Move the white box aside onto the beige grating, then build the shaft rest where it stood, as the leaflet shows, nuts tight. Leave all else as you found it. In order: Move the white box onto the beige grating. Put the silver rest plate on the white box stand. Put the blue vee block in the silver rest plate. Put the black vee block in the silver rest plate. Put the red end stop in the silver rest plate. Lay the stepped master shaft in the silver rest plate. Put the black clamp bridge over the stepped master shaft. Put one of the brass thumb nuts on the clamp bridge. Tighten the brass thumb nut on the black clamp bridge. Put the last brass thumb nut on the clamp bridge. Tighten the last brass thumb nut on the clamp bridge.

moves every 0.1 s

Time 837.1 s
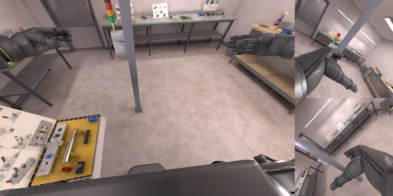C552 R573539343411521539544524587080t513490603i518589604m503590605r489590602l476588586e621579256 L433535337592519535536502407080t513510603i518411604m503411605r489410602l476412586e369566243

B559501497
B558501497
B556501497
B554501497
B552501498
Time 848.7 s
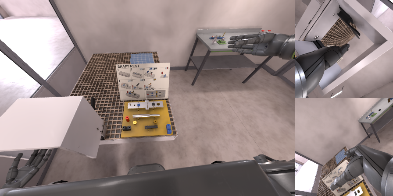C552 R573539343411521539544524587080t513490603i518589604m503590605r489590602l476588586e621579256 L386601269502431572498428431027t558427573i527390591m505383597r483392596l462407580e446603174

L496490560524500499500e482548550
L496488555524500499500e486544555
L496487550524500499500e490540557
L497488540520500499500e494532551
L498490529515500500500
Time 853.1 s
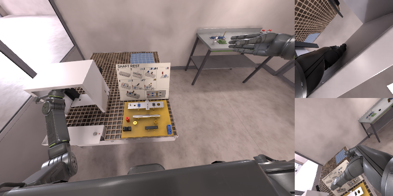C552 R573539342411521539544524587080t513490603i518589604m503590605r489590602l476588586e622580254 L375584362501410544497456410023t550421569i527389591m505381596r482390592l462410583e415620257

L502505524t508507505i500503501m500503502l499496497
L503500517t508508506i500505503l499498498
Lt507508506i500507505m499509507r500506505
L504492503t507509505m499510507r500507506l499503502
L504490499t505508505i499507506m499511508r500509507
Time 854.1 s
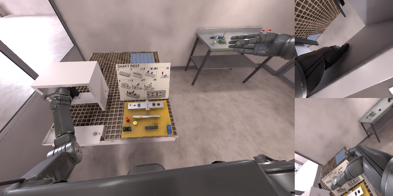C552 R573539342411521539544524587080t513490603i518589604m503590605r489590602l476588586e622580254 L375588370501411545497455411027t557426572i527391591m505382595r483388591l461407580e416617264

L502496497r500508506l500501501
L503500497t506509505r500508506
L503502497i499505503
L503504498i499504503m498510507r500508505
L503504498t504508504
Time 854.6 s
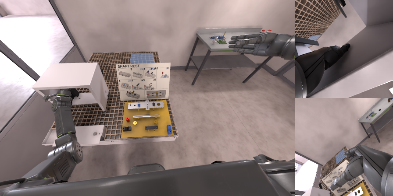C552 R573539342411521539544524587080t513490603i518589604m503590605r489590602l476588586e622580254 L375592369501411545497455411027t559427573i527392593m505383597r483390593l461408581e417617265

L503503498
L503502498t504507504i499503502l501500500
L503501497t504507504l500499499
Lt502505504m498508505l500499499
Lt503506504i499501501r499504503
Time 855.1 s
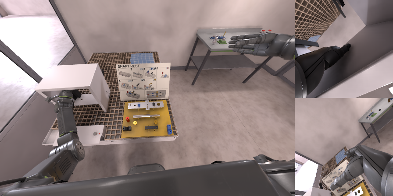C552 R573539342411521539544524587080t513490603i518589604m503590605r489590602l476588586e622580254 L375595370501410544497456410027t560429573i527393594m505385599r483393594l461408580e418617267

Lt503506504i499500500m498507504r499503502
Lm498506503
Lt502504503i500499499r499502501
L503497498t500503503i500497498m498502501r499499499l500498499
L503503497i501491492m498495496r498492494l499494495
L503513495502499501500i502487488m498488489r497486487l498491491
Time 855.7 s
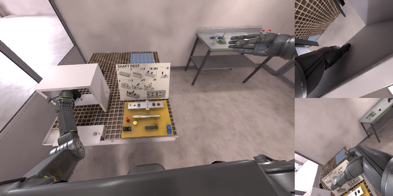C552 R573539342411521539544524587080t513490603i518589604m503590605r489590602l476588586e621580255 L375595370501410543497457410029t560428573i526389591m504383597r482390593l461405579e418617268

L502528490501497502500t499503503i502488487m498485485r497485484l498491490
L502539481500497505500t499500501m501488487r499491489l498494493
L504537464499499511500t498496498r501496495
L505527448499502517500t498495497m502498498
L506517435500504521500e493521443
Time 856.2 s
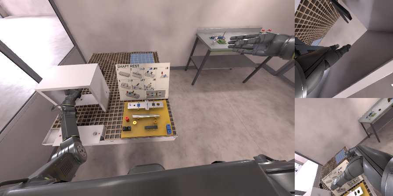C552 R573540343410521539544524587080t513490603i518589604m503590605r489590602l476588586e621580255 L376607361509410543503457410042t559428575i528379581m504368581r481375578l458396569e419620262

L508510429500505524500t499498498e490517439
L509508427500506525500
L510507429500506525500
L512507434500506525500
L515505441500507525500
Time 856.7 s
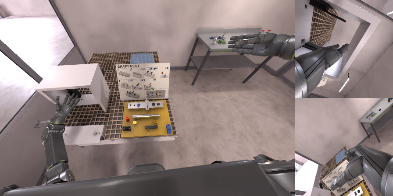C552 R573539343410521539544524587080t513490603i518589604m503590605r489590602l476588586e621579256 L381611334540419542511458410040t558426573i528379581m505368582r481375578l458396569e416625239

L520503452499507524500
L526501464499508524500
L532499477499508524500
L536497487499509524500
L540496495499509524500
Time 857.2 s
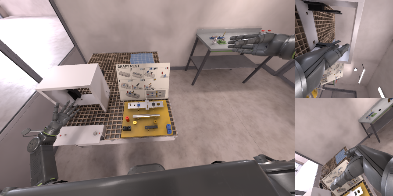C552 R573539343410521539544524587080t513490603i518589604m503590605r489590602l476588586e621579256 L392612321568438538516461409040t558426573i528379581m505368582r481375578l458396569e415625225

L542495500498509524500
L543494502498509524500
L544494502498509524500e487492489
L544494502498510524500
L544494503498509523500
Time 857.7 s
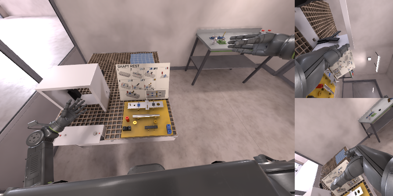C552 R573539343411521539544524587080t513490603i518589604m503590605r489590602l476588586e621579256 L410611321589465530517464408040t558426573i528379581m505368582r481375578l458396569e411623220

L544494503498509523500
L544494504498509523500
L543495504498509524500
L543496505499509524500
L542498507499508524500
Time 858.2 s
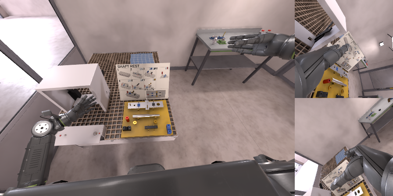C552 R573539343411521539544524587080t513490603i518589604m503590605r489590602l476588586e621579256 L428610323598497518516466407040t558426573i528379581m505368582r481375578l458396569e404619220

L541499509499508524500
L540501510499507524500
L539503512500507524500
L538505513500507524500
L537507515500507524500
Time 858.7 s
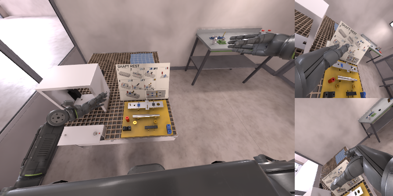C552 R573539343411521539544524587080t513490603i518589604m503590605r489590602l476588586e621579256 L445612327595530508517471406040t558426573i528379581m505368582r481375578l458396569e397615230

L536508517501506524500
L535510518501506525500
L534511519501506525500
L533513521502506525500
L532515522502506524500
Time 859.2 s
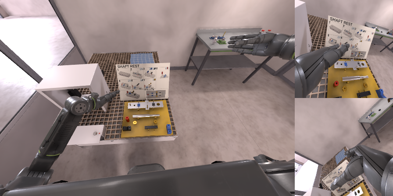C552 R573539343411521539544524587080t513490603i518589604m503590605r489590602l476588586e621579256 L459618334580560500517477404040t558426573i528379581m505368582r481375578l458396569e399614247

L531517524503505524500e517497547
L530519525503505524500e513489548
L529520526503505525500e512485549
L528521526503505525500e517486547
L528522526504506525500e521485546
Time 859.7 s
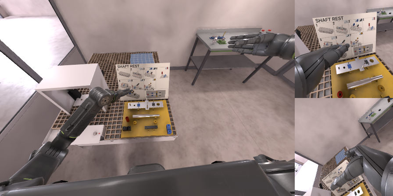C552 R573539343411521539544524587080t513490603i518589604m503590605r489590602l476588586e621579255 L470626345556583497515486402040t558426573i528379581m505368582r481375578l458396569e405611266

L528523526504506524500e526485544
L528523527504506524500e532487541
L529523527503505524500e539490538
L529523526503505525500e544491535
L529523526504505524500e546490532
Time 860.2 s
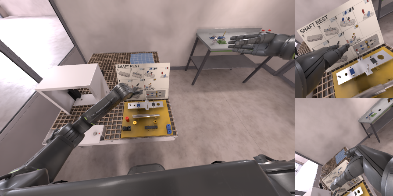C552 R573539343411521539544524587080t513490603i518589604m503590605r489590602l476588586e621580255 L481636356525597497511494401040t558426573i528379581m505368582r481375578l458396569e418606282

L527522523504505522500e542486530
L521518519503504518500e534485525
L515512513502503513500e525486519
hold
L503502502
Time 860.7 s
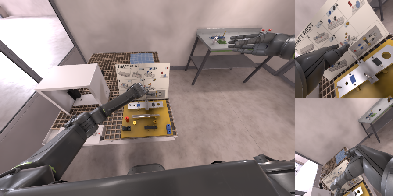C552 R572539343411521539544524587080t513490603i518589604m503590605r489590602l476588586e620579255 L488643364501600500506500400040t558426573i528379581m505368582r481375578l458396569e430601291

hold
L499500499
hold
hold
Lt502504503i499500500m500501501
Lt504524515i496508509m500507508r501503504l501500501
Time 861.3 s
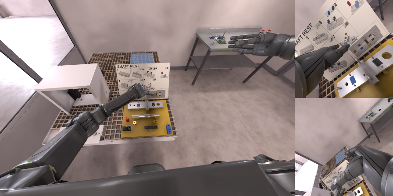C552 R573539343410521539544524587080t513490603i518589604m503590605r489590602l476588586e620579255 L489644364500600500506500400041t559428574i528380582m505369583r481375578l458396569e430601292

Lt491552529i493518516m499519517r503511512l504503505
Lt462573529i491526519m499530520r506522519l509506509
Lt457562517i493520513m499530515r507522517l512511513
Lt465538504i496515508m499525507r506524513l512511511
Lt484518497l509507507
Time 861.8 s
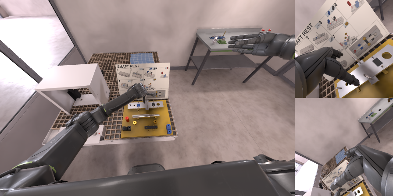C552 R573539343410521539544524587080t513490603i518589604m503590605r489590602l476588586e620579255 L489644364500600500506500400080t520506605i518408603m503407605r489404600l472407582e430601292

Lt492507498l505504503
Lt494499500i500503501m500503500r500504501l503504503
L499503498t496493501i500505502m500506501r500506500l502505503
L499507498m500506500
L499518498i500506501m500505500r500504500l501503502
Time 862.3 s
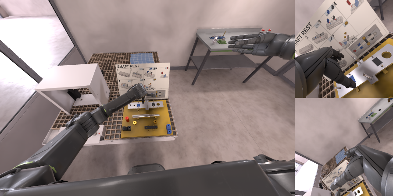C552 R573539343410521539544524587080t513490603i518589604m503590605r489590602l476588586e620579255 L489645364500600500506500400075t513503605i518415605m503416605r490415602l477415587e431601292

L500528498i500504500m500505500r500505500l500503501
L500538498i500503500m500503500
L500545497t500496500i500499500l500503501
L499543497t500501500r499500500
L499539497t500497500i500502500m500501500r499500500
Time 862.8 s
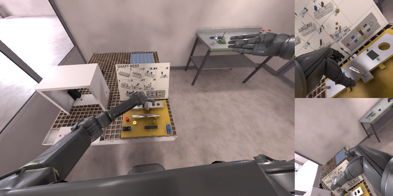C552 R573539343411521539544524587080t513490603i518589604m503590605r489590602l476588586e620579255 L489661364500600500506500400070t513501605i517417606m503419605r489419602l477421590e434605289

L499530498t500502500i500502500
L499523498l499497499
L499514498r501500500
hold
hold
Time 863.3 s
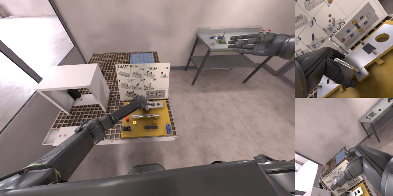C552 R572539343410521539544524587080t513490603i518589604m503590605r489590602l476588586e620579255 L489668363500600500506500400070t513502605i517419606m503420605r490419602l477419589e437608287

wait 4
L499498499
hold
hold
hold
Li500499500m500501500r500501500l500501500
Lt500496500i500503500m500505500r500505500l500504502
Ll500503501
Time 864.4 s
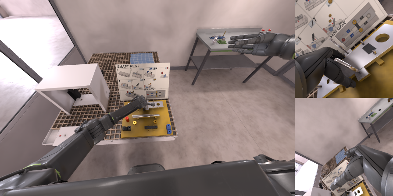C552 R572539343410521539544524587080t513490603i518589604m503590605r489590602l476588586e620579255 L489668363500600500506500400069t513502605i517419606m503421605r490420602l477420590e437608287

Lm500505500r500505500l500504502
Lt500497499i500503499m500505500r500505500l500508501
Lt500497499m500505500r500505500l500508501
Lt500496500i500503500m500501500r500505500
L500499499t500494500i500506500m500499500r499500500l500505500
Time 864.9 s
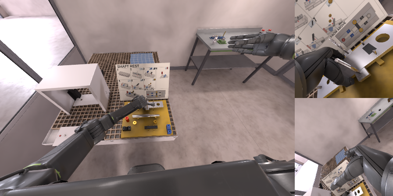C552 R573539343410521539544524587080t513490603i518589604m503590605r489590602l476588586e620579255 L489668363500600500506500400057t513496604i517425605m503427605r490427602l477430592e437608287

Lt500494500l500505500e501497503
Lt500499500r500499500l500505500
Lt501489500i500505500m500504500r500501500l500497500
Lt502472496i500513499m500508499r500504500
Lt504457489i500521498m500512498r500506500
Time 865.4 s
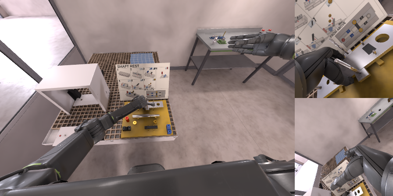C552 R573539343410521539544524587080t513490603i518589604m503590605r489590602l476588586e620579255 L489668363500600500506500400053t513494604i517428605m503427605r489427602l477431592e437607287

Lt504458488i500522497m500512498l501500500
Lt504457486i500524496m500514497r501506500l500502500
hold
Ll500502500
L499499499i499525496l500502500
hold
L499497499
L499491499
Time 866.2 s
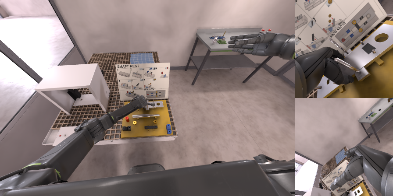C552 R573539343410521539544524587080t513490603i518589604m503590605r489590602l476588586e620579255 L489668363500600500506500400052t513492605i517428605m503427605r490427602l477433592e437607288

L495483497
L486473492
L473468484
L457473475
L445477469e438497478
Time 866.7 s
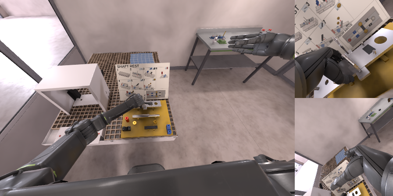C552 R572539342410521539544524587080t513490603i518589604m503590605r489590602l476588586e620579255 L482660359500600500506500400051t515492605i516427605m503428605r490428602l477433592e426607285

L438484465500500499500t501458487m501514498e435495471
L435488464e435492467
L435491463500500499500e438489463
L435492463e440484461
L434493463500500498500t500458487i501525496r500506499e443480458
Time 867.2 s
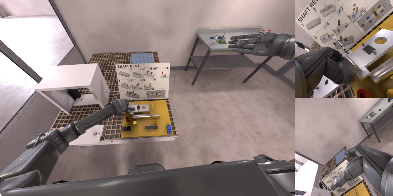C552 R573539343410521539544524587080t513490603i518589604m503590605r489590602l476588586e621580255 L458656346501600501506501400051t514492605i517427605m503428605r490428602l477433592e402604272

L434494463e446475457
L434495463e450471455
L434495463e454466455
L434495463500500499500e458462455
L434496463e463458456
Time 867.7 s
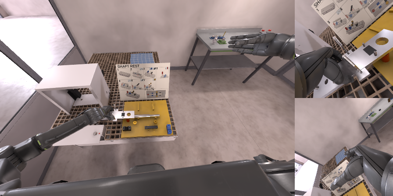C552 R573539343410521539544524587080t513490603i518589604m503590605r489590602l476588586e621579255 L432655332502600501506501400052t513492605i518428605m503428605r490428602l477433592e382593254

L434496463500500499500e468455458
L435497464500500499500e473454460
L435498464e478453464
L435498464500500499500
L435499464500500499500
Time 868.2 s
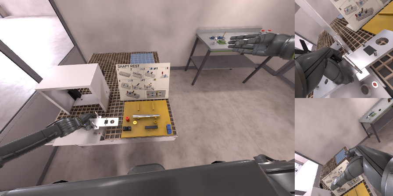C552 R573539343410521539544524587080t513490603i518589604m503590605r489590602l476588586e621580255 L406655318504600501506501400052t513492605i518428605m503428605r490428602l477433592e371575238

L436499464
L440500465500500499500
L447501469
L463506478
L479508487
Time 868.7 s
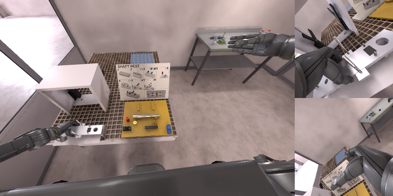C552 R573539343411521539544524587080t513490603i518589604m503590605r489590602l476588586e621580256 L383656306505600502506501400052t513492605i518428605m503428605r490428602l477433592e368561230

L492507493
hold
hold
hold
hold
L501498498500500499500
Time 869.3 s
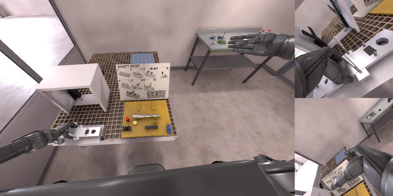C552 R573539343411521539544524587080t513490603i518589604m503590605r489590602l476588586e621579255 L381659305505600501506501400052t513492605i518428605m503428605r490428602l477433592e368562230

hold
L501501498500500496500
L502503497499501495500
L502506497499501493500
L501507497500501494500
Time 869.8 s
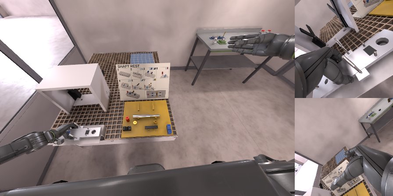C552 R573539343411521539544524587080t513490603i518589604m503590605r489590602l476588586e621579255 L381660304509600500505500400052t513492605i518428605m503428605r490428602l477433592e368563230

L501508498
L501508498
L501507498
L501506498
hold
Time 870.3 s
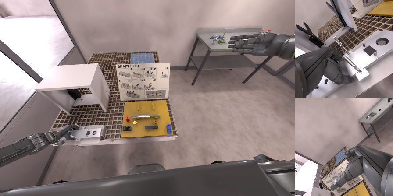C552 R573539343411521539544524587080t513490603i518589604m503590605r489590602l476588586e621580255 L381664304513599501505500400052t513492605i518428605m503428605r490428602l477433592e369566231

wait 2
L501501498t502461489i500522497m501512498l499501500
Lt500482498i500510500m501506500r500503500l499500500
L501500498t500501500i500499500m500499500r500499500l500499500
Li500499500
Lt500501500i500498500m500498500r500498500l500498500
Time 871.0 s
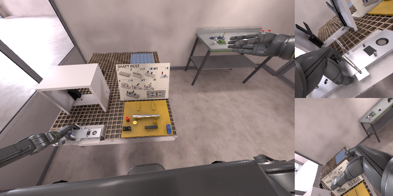C552 R573539343411521539544524587080t513490603i518589604m503590605r489590602l476588586e621580256 L381665304513599501505500400056t513494605i518426606m503426605r490426602l477432592e369566231

Lt500501500i500498500m500498500r500498500
Lt500503499i500497500m500496500r500496500l500495500
Lt500510499i500491500m500491500r500491500l500489498
Lt500513499i500490500m500487500r500490500l499485496
Lt500512499i500492499r500488500l500487495
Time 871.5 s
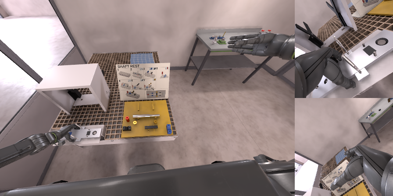C552 R573539343411521539544524587080t513490603i518589604m503590605r489590602l476588586e621579256 L381665304513599501505500400078t512505604i518415606m503415606r490416602l477418589e369566231

Li500494498m500491499l500493497
Lt500502500i500497499m500496499r500497500l500497498
Li500497499m500499500r500501500
L501495499m500501500
L501488499m500503500
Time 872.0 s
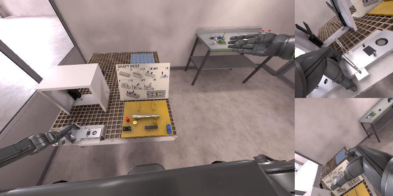C552 R573539343411521539544524587080t513490603i518589604m503590605r489590602l476588586e621579256 L381664304513599501505500400080t512509604i518412605m503410605r490412602l477416588e369566231

L500475499
L500461499
L502449499
L506442500
L520447502503500502500e501470484
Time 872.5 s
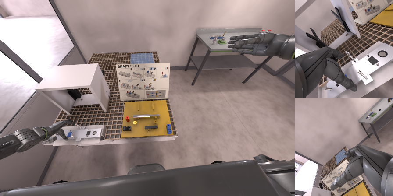C552 R573539343411521539544524587080t513490603i518589604m503590605r489590602l476588586e621579256 L382647305512599501505500400080t512509604i518412605m503412605r490412602l477416588e368555228

L537457506506500504500
L554472511509500505500
L564485515511500506500
L571494517513500507500
L573498518514499507500
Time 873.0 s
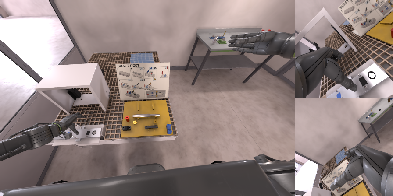C552 R573538343411521539544524587080t513490603i518589604m503590605r489590602l476588586e621578256 L403638310504599513504512401080t512509604i518412605m503412605r490412602l477416588e368555227

L574499518514499506500
L575500516512499504500e509552542
L575501513510500503500e516555546
L575503511508500501500e522556547
L575504509506500499500
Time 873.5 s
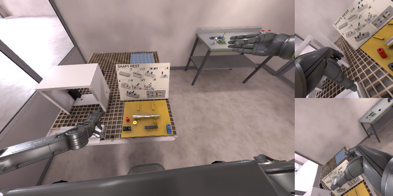C552 R573539343411521539544524587080t513490603i518589604m503590605r489590602l476588586e621579256 L433639317498596527504527404080t512509604i518412605m503412605r490412602l477416588e372576244

L575505507503500496500
L574505505502501495500
L574505504501501494500e544549539
L574505503500501493500e548544537
L574505503500502492500e552541534
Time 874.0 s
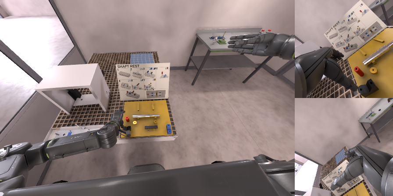C552 R573539343411521539544524587080t513490603i518589604m503590605r489590602l476588586e621579256 L463642319506595529506529404080t512509604i518412605m503412605r490412602l477416588e387598260

L575505502499502492500e559550516
L574506501498502493500e568558496
L573506499496501493500e576560481
L572507497494501493500e579552477
L572508495492501492500e580542478
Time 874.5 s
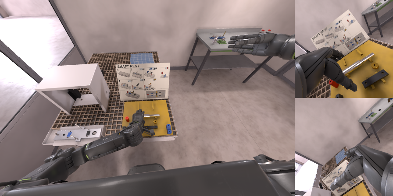C552 R573539343411521539544524587080t513490603i518589604m503590605r489590602l476588586e620580256 L493644320516596524506523403080t512509604i518412605m503412605r490412602l477416588e414619261

L572509493491502492500e578530482
L572510491489502492500e576520487
L571510490488502493500e571511493
L569509490488502493500e564503499
L564509490489502493500e552495511
